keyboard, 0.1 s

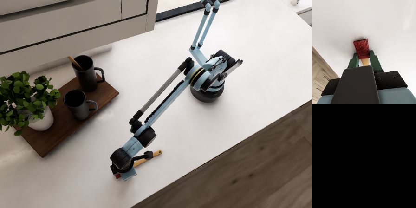R -11 835 143, 8 100 4, -47 0 88, 35. Camera 848, 11 88 46, 99 -12 0

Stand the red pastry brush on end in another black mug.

> a1 r9 w2 j1 x34
